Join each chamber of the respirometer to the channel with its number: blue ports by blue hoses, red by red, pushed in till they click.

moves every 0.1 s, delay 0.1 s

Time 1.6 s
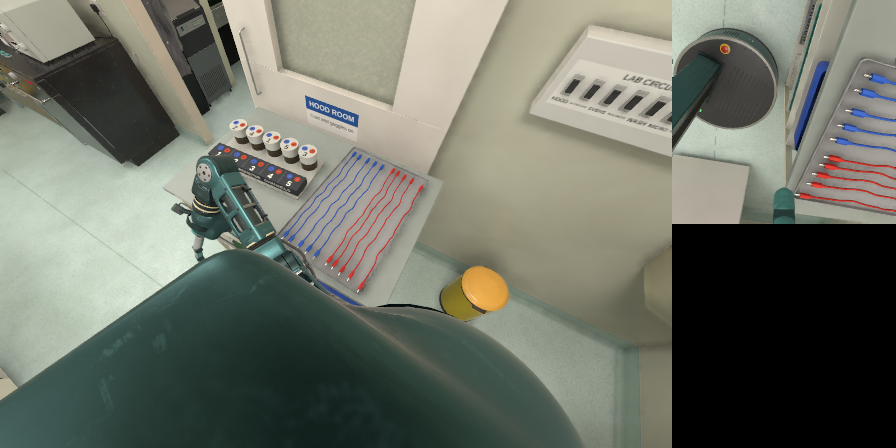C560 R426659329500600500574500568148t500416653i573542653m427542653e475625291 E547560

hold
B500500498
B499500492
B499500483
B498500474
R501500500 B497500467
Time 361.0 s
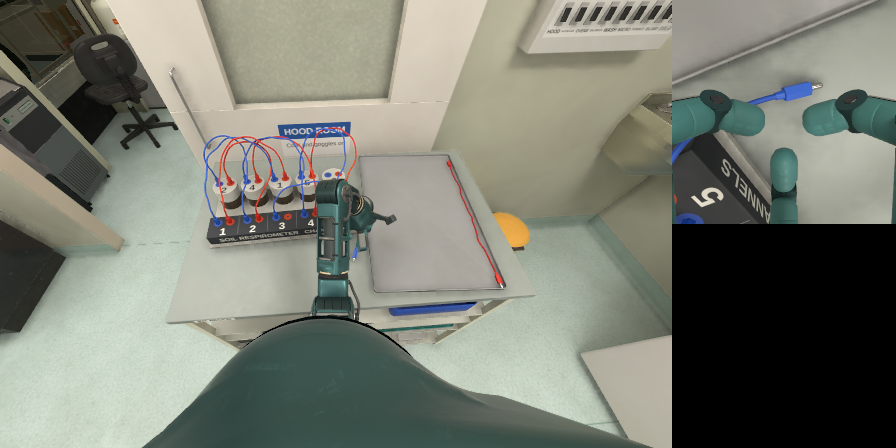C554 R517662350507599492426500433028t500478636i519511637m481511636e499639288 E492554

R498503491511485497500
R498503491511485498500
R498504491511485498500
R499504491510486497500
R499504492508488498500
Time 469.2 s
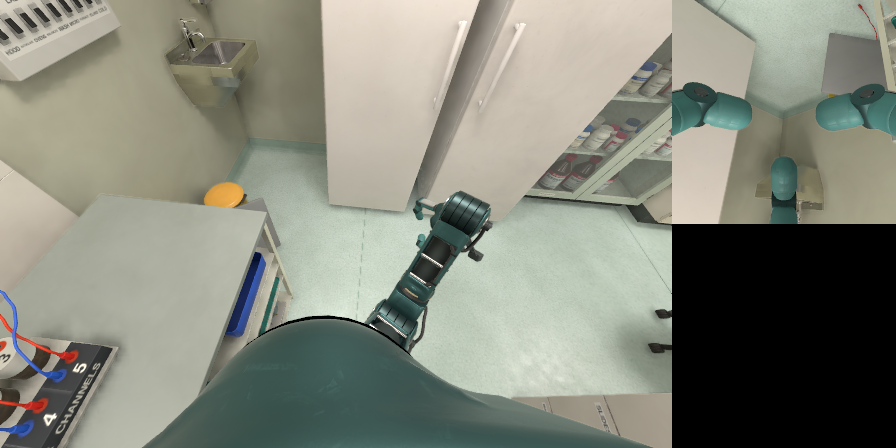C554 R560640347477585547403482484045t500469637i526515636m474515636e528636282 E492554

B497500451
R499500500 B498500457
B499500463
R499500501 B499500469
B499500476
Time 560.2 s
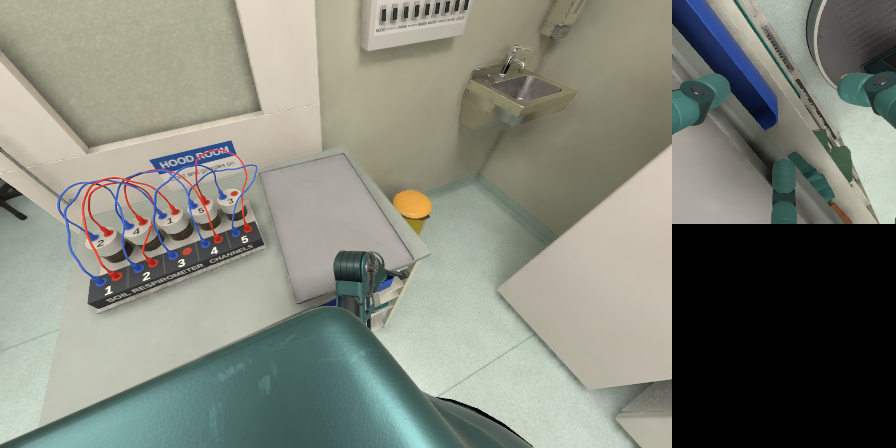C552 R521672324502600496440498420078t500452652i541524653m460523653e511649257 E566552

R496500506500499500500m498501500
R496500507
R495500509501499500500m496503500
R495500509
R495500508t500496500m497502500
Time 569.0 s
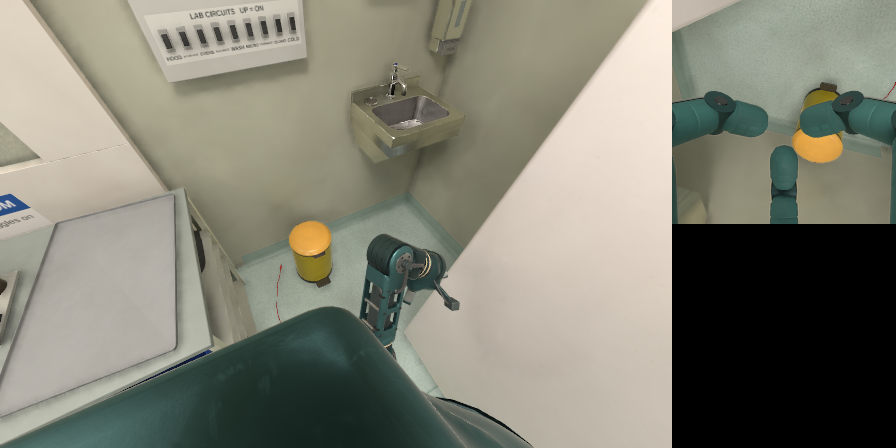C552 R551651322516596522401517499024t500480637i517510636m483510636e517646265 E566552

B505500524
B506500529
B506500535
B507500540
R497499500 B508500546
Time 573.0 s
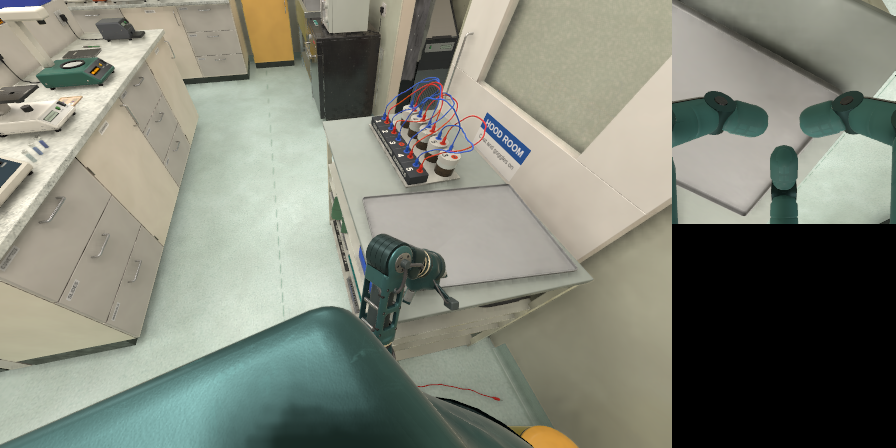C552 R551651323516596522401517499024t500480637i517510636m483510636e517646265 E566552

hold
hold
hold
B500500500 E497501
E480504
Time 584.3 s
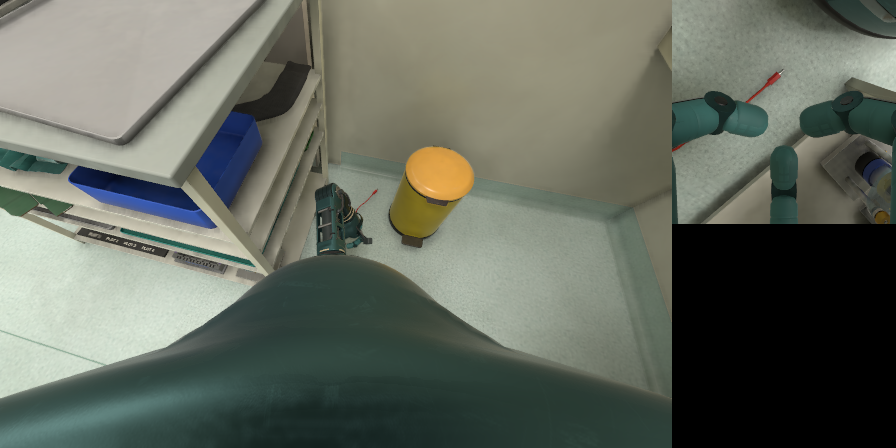C563 R507707331488594468402483486024t500480637i517510636m483510636e499639282 E500563

R500520500e500521500
R500521499e500521500
R500520500e500520500
R500520500e500520500
R500520500e500521500
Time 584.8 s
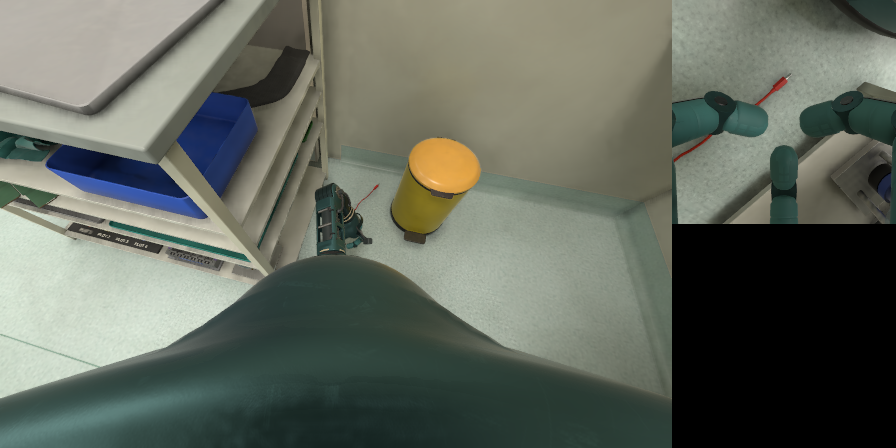C563 R507707331488594468402483486024t500480637i517510636m483510636e499640282 E500563

R500521500e500521500
R500520500e500521500
R500521500e500521500
R500521500e500521500
R500520500e500521500
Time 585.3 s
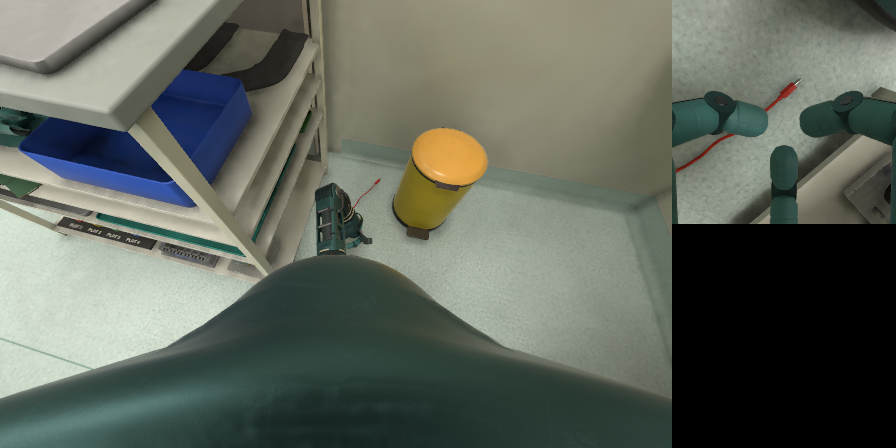C563 R507707331488594468402483486024t500480637i517510636m483510636e499639282 E500563

R500520500e500521500
R500522500e500521500
R500521500e500521500
R500520500e500521500
R500520500e500521500
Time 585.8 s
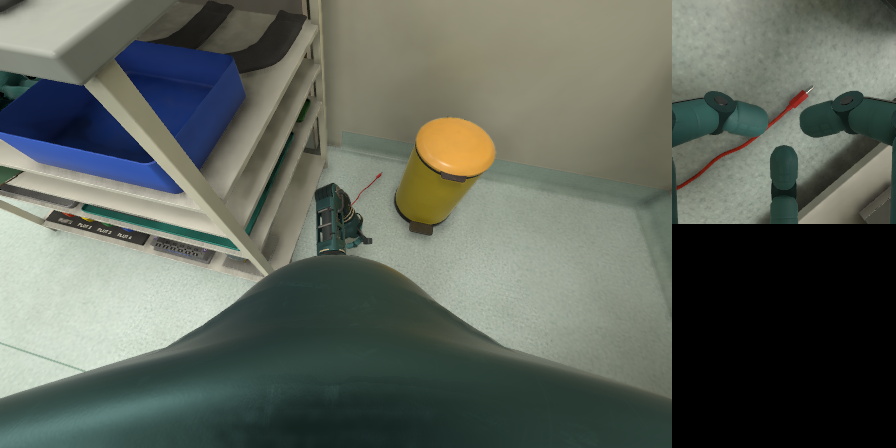C563 R507707331488594468402483486024t500480637i517510636m483510636e499640282 E500563

R500522500e500521500
R500521500e500521500
R500519500e500521500
R500515500e500521499
R500511500e500517499
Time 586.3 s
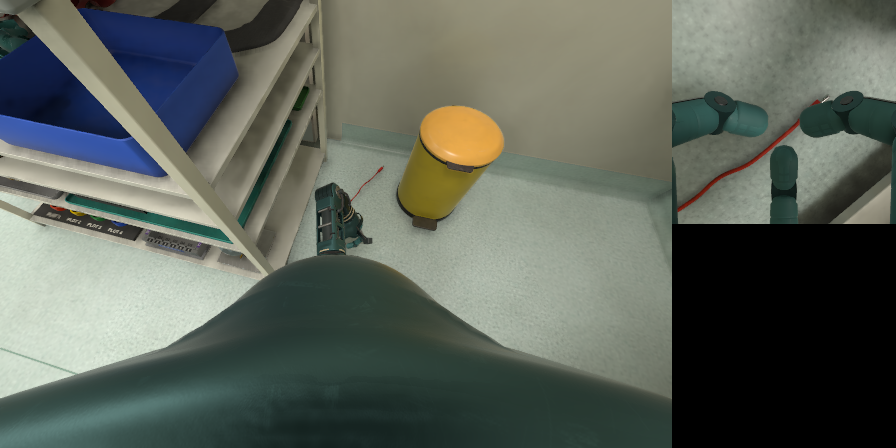C563 R507706331488594468402483486024t500480637i517510636m483510636e499640282 E500563

R500507500e500510500
hold
hold
R494504502
R488509503499499501500
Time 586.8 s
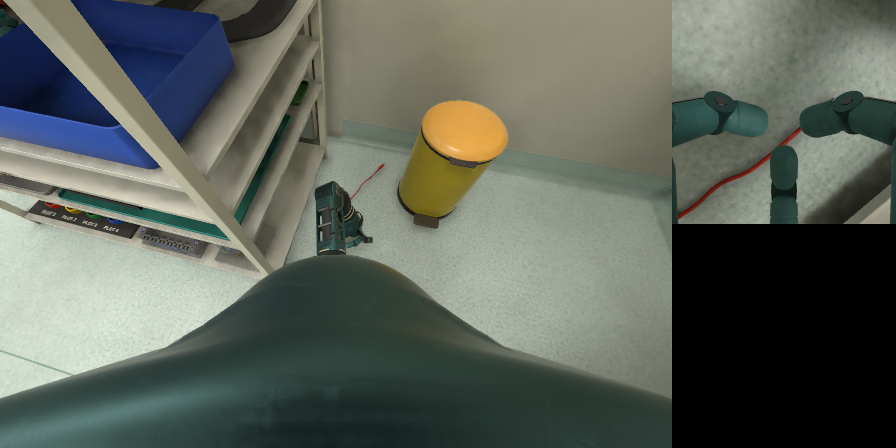C563 R506705331488594468402483486024t500480637i517510636m483510636e499641282 E500563

R485511504
R485511505499499502500
R484510505
R484510505499500501500
R485510505499500501500
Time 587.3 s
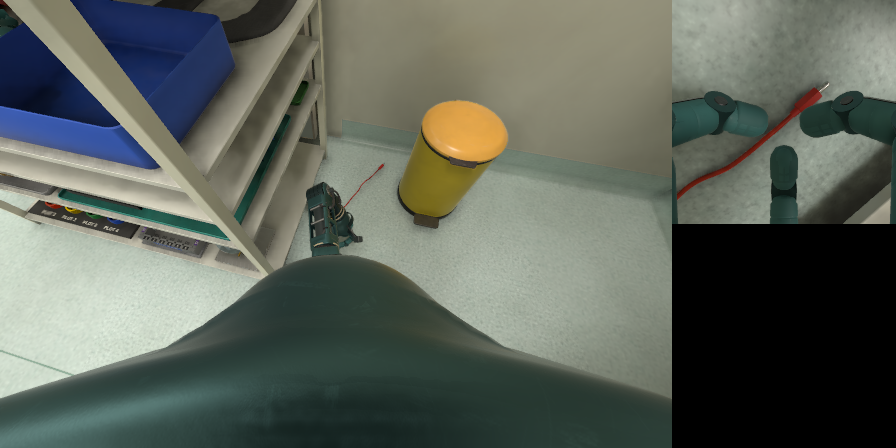C563 R497711334487593466403480485024t500480637i517510636m483510636e496638288 E500563

R487509504500499501500
R493505502
R498502501500500501500
hold
hold
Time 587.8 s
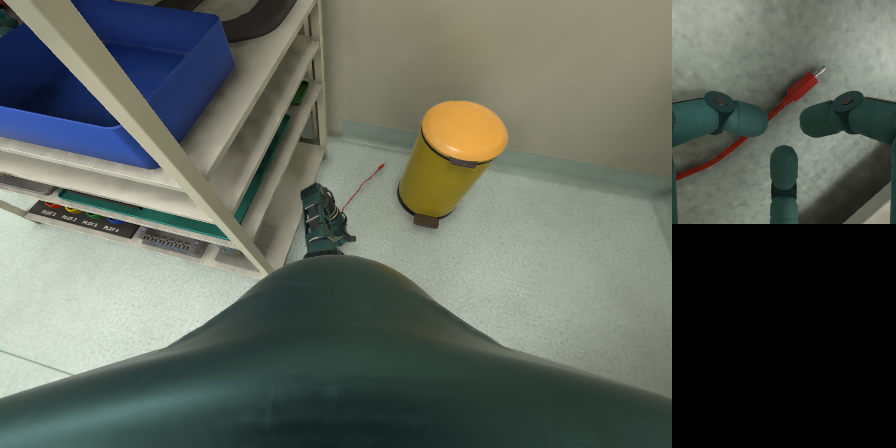C563 R494713335485593465404479484024t500480637i517510636m483510636e494636290 E500563

R497508496
R493517491
R492521490
R494521492
R497519496
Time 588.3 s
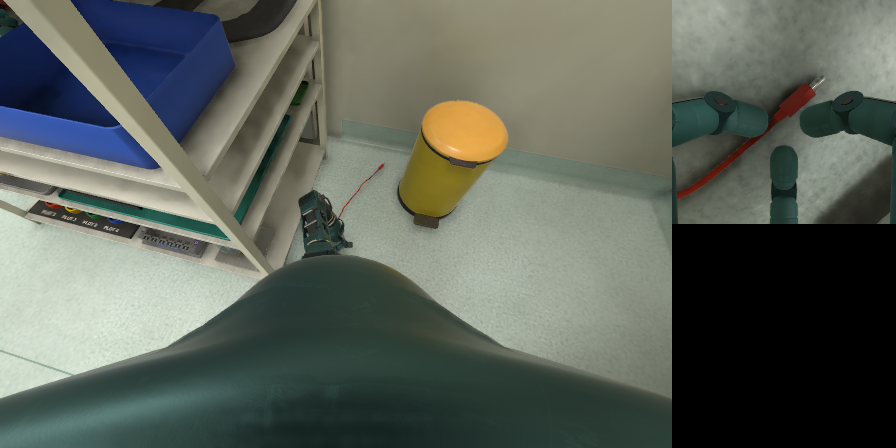C563 R491720332485592465404479484024t500480637i517510636m483510636e493636290 E500563

R498515498
R499508499
R500503500
hold
hold
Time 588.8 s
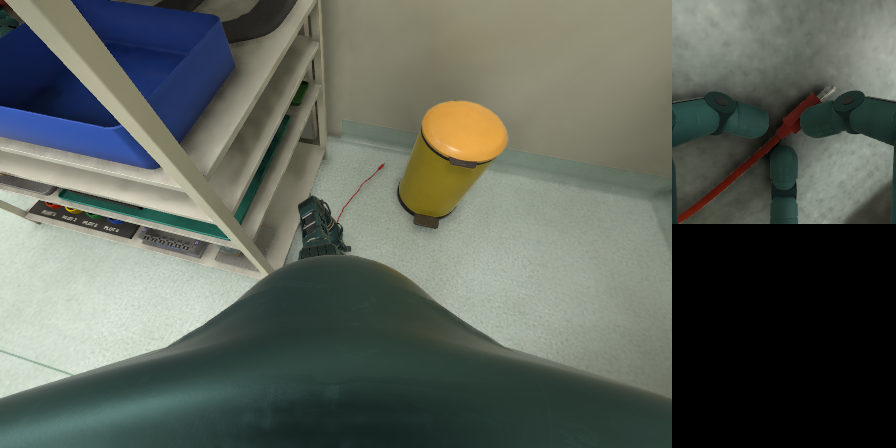C563 R491725331486592465403479484024t500480636i518510636m483510636e492634293 E500563

hold
R500504500t500505501i496498501m504498501
R500505500
R499506500m504498500
R500507498t500504500m505497500
R500508498t500504500m505497500
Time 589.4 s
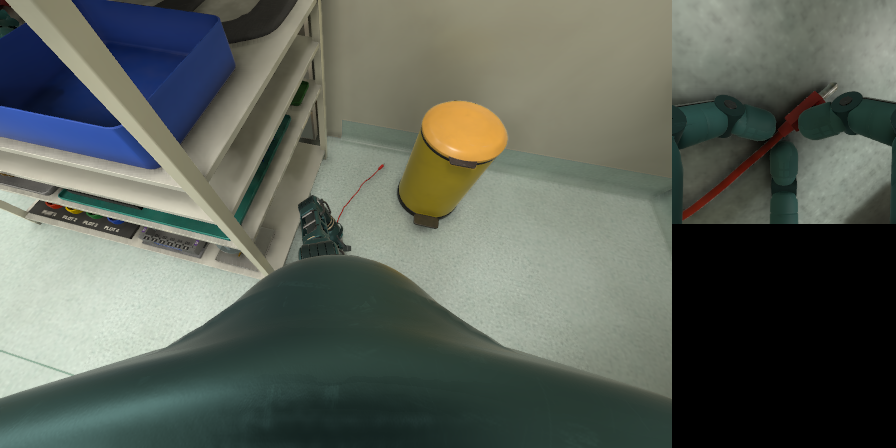C563 R491725332486593465403479484017t500485636i516509634m486508637e492634294 E500563

hold
R500508497t500504500m504497500
Rt500504500m504497500
hold
Rt500504500i503502504m505497500
Rt500501499i501501503m503498498
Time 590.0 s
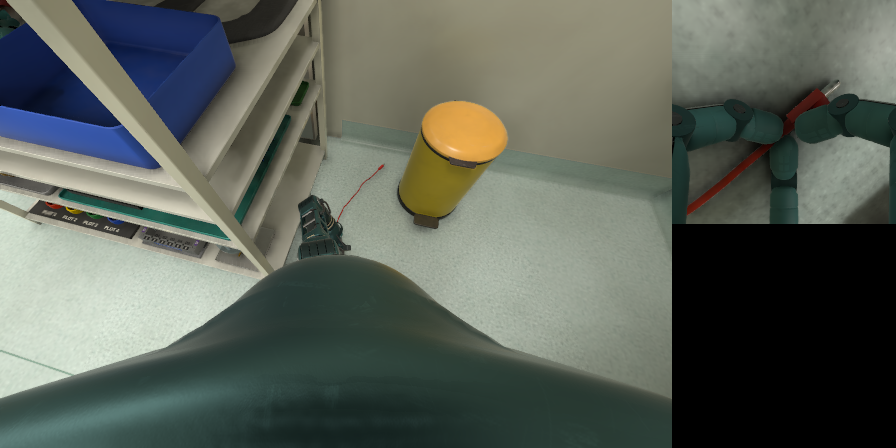C563 R490725333485593465404479484008t500490637i514508633m491505637e492633295 E500563

Rt500503497i498499501m505497496
hold
R501507495
R501504495
R501500495
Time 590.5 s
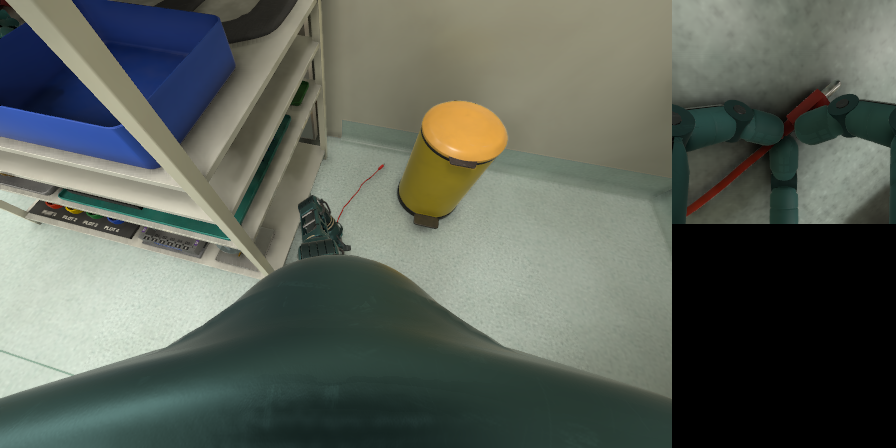C563 R490726333485593466404479484008t500490636i514508632m491505636e492633295 E500563

R501495496
R501490497m506497497
R503484499t500504498m506496496
R506480498
R511475496
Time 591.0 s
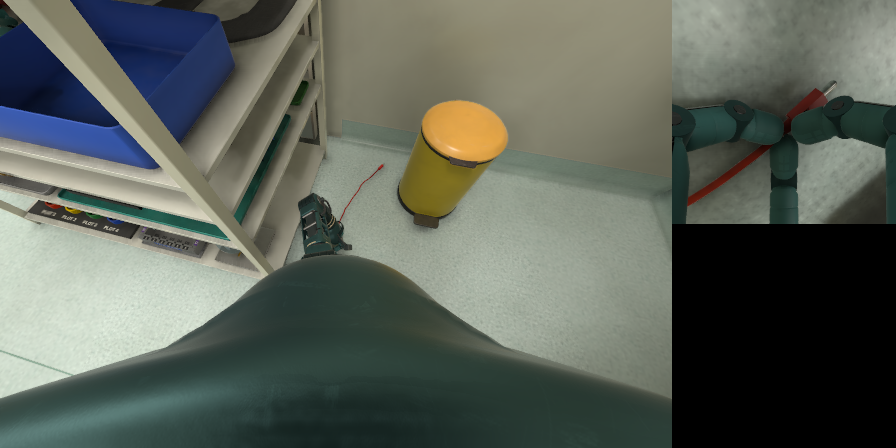C563 R491720331485593465404479484006t500490636i512507633m491505636e493637289 E500563

R516473495m506497496
R521474494t500505497i499499499m507496495
R523478494i498499499m508495495
R515487496
R505496499t500503498i501500501m505497497
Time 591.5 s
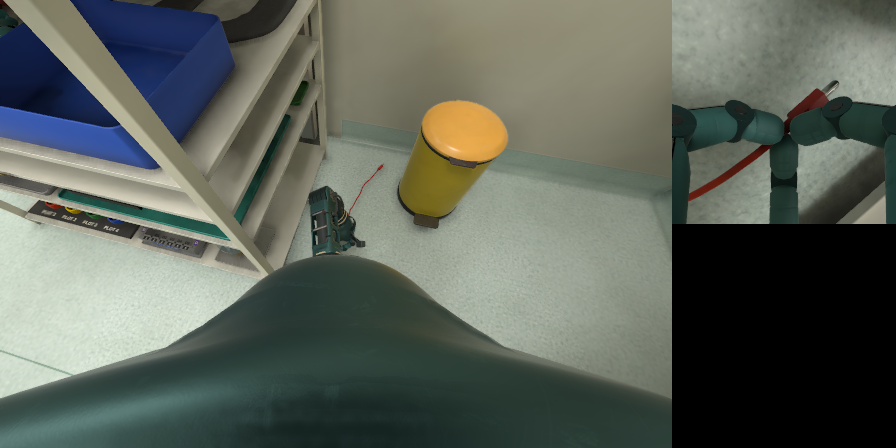C563 R501707328485593466404479484005t500491636i511506633m492505637e498641280 E500563

Rt500504498
Rm506497496
Ri500500501
R500498500
R500495500e500495500
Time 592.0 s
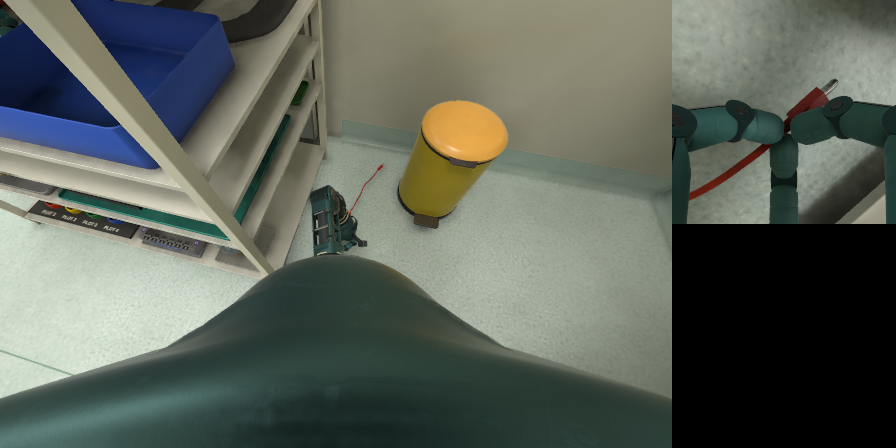C563 R501707328485593465404479484006t500491637i512507634m491505637e498641280 E500563

R500492500e500490500
R500489501e500487500
R500487500e500486500
R500483500e500483500
R500480500e500480500
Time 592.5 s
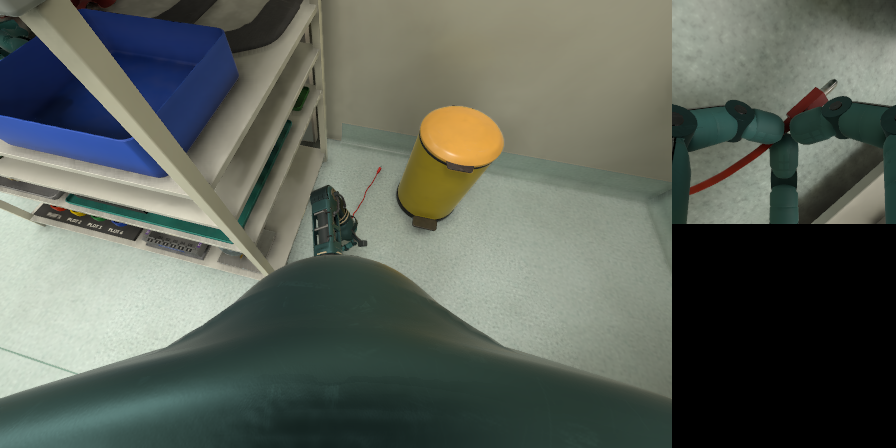C563 R501707328485593465404479484005t500491637i512507634m491505637e498641280 E500563

R500477500e500479500
R500474500e500480499
R500476500e500480499
R500480500e500480500
R500481500e500480500
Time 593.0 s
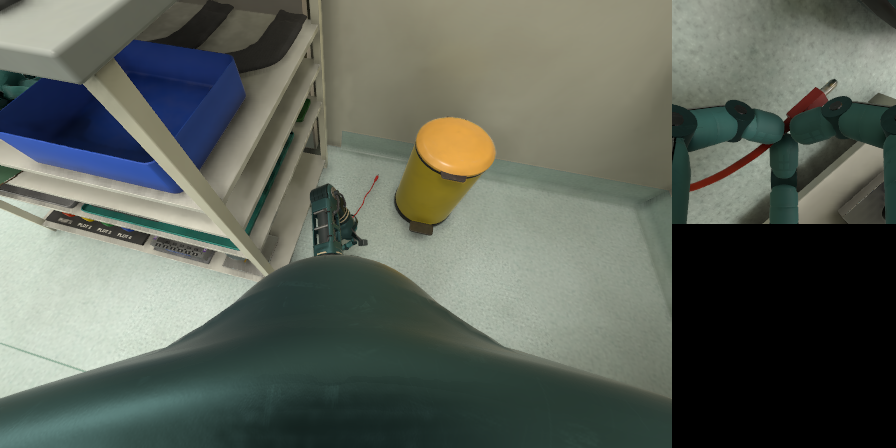C563 R501705328485593465404479484005t500491637i512507634m491505637e498641280 E500563

R500481500e500480500
R500480500e500480500
R500480500e500480500
R500480500e500480500
R500479500e500480500
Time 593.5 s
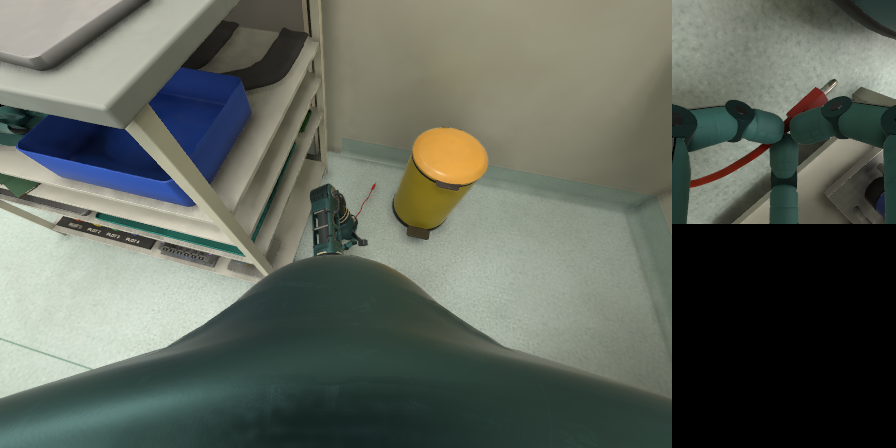C563 R501705328485593465404479484005t500491637i512507634m491505637e498641280 E500563

R500480500e500480500
R500481500e500480500
R500481500e500480500
R500481500e500480500
R500481500e500480500
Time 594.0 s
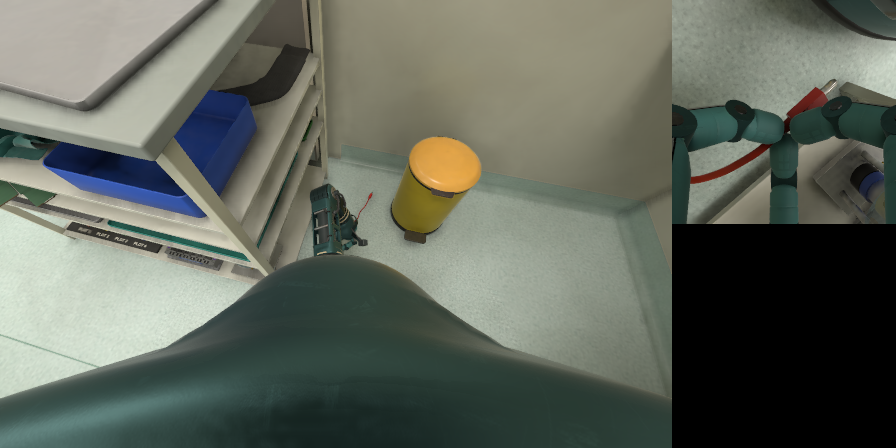C563 R501705328485593465404479484005t500491637i512507634m491505637e498642280 E500563

R500480500e500480500
R500480500e500480500
R500479500e500480499
R500479500e500480499
R500479500e500480500
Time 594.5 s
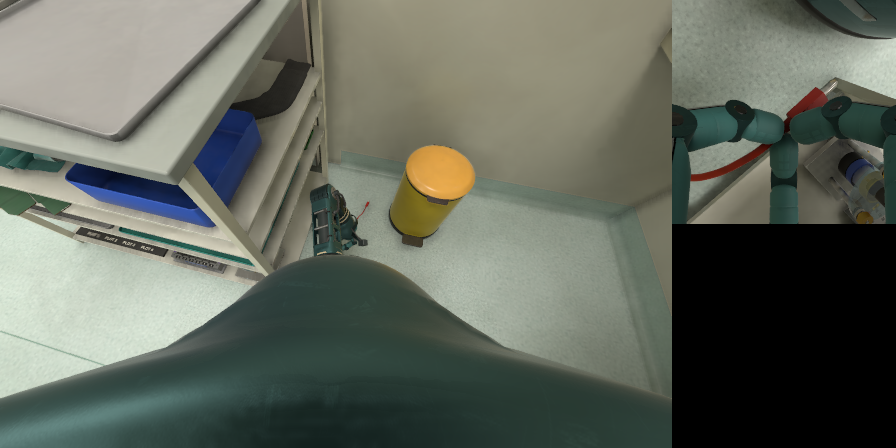C563 R501705328485593465404479484005t500491637i512507634m491505637e498642280 E500563

R500480500e500480500
R500481500e500480500
R500481500e500480500
R500480500e500480500
R500481500e500480500
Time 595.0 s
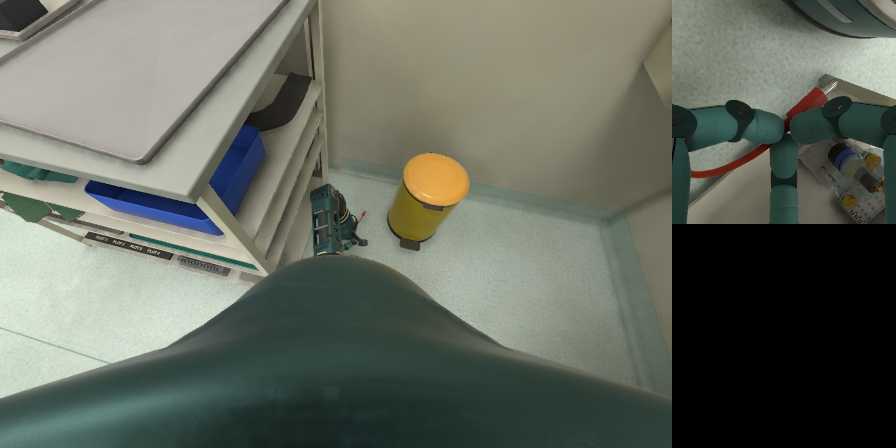C563 R501705328485593465404479484005t500491637i512507634m491505637e498642280 E500563

R500480500e500480500
R500480500e500480500
R500479500e500480500
R500479500e500480499
R500481500e500480500
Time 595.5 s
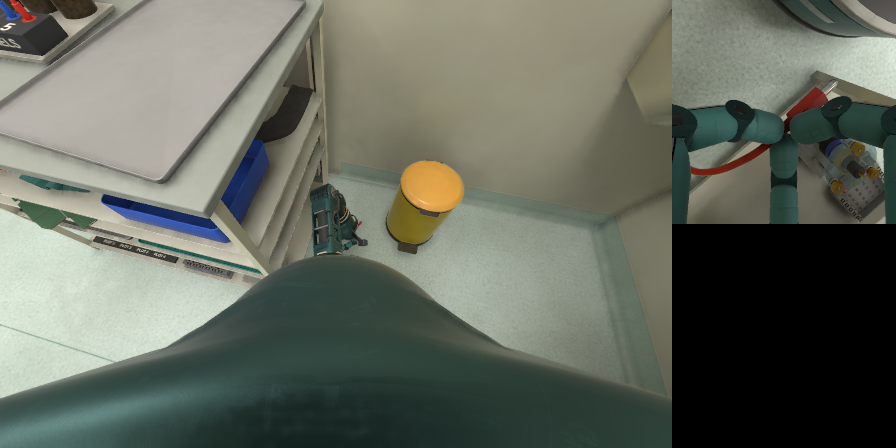C563 R501705328485593465404479484005t500491637i512507634m491505637e498641280 E500563

R500481500e500480500
R500480500e500480500
R500480500e500480500
R500480500e500480500
R500480500e500480500
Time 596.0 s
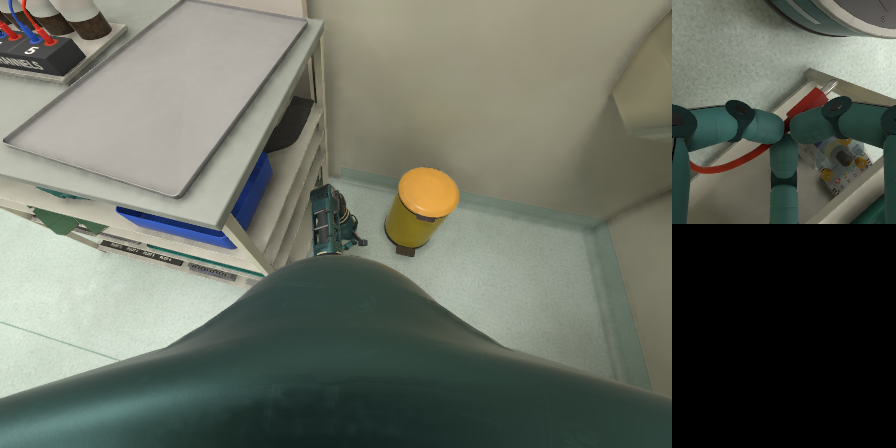C563 R501705328485593465404479484005t500491637i512507634m491505637e498642280 E500563

R500479500e500480500
R500479500e500480500
R500480500e500480500
R500482500e500480500
R500484500e500480500
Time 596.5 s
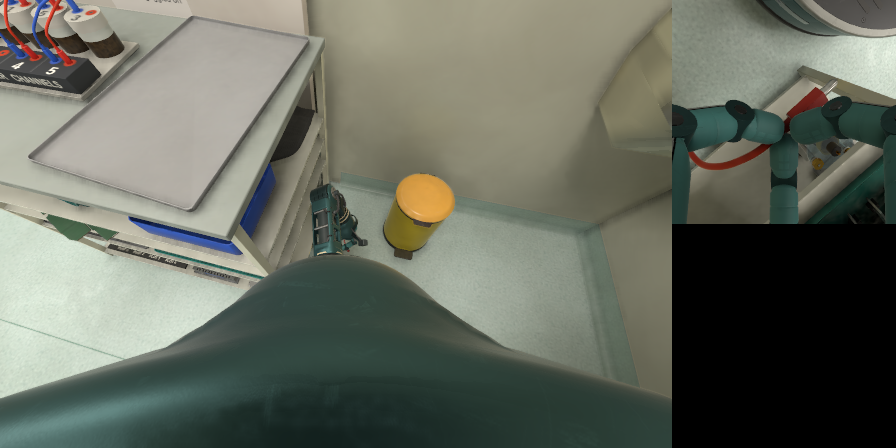C563 R501706328485593465404479484005t500491637i512507634m491505637e498641280 E500563

R500487500e500481500
R500491500e500487500
R500494500e500494500
hold
hold
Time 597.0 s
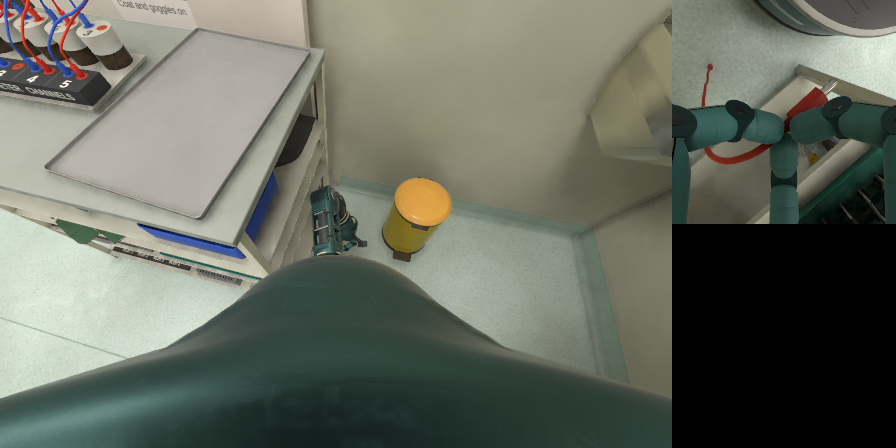C563 R501707328485593465404479484005t500491637i512507634m491505637e498641280 E500563

hold
hold
R500499500
R500496500e500496500
R500491500e500491500
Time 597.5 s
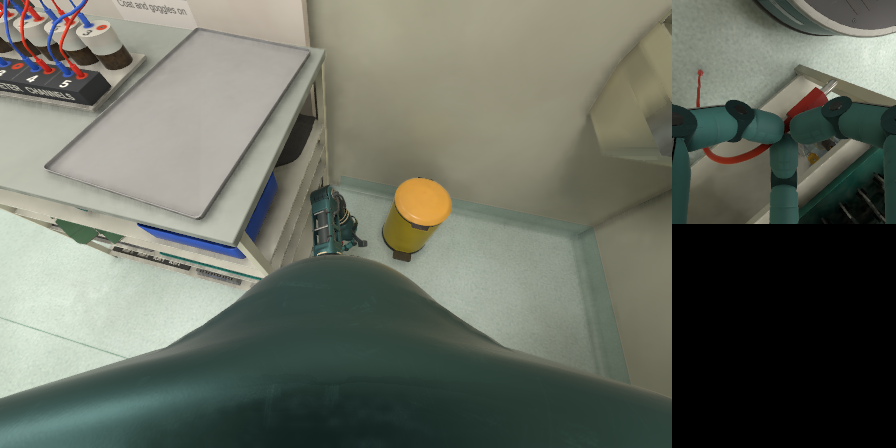C563 R501707328485593465404479484005t500491637i512507634m491505637e498641280 E500563

R500487500e500486500
R500483500e500482500
R500479500e500480500
R500475500e500480499
R500475500e500480499
